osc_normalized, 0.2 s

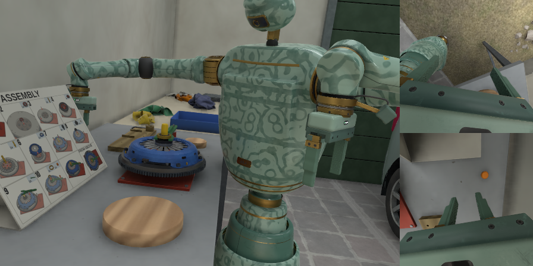R 512 -487 99, 7 8 -99, 75 -67 -1, 38. L 375 365 189, 1 1 -100, 100 3 1, 110. Base. Camera 966 622 386, -67 -70 -23, -73 67 9

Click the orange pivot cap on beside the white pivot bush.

[0.211, -0.065, -0.119, 0.000, 0.000, 0.000, 0.31, 0.000, 0.000, 0.000, 0.000, 0.000, 0.000, -1.00, 0.000, 0.000, 0.000]
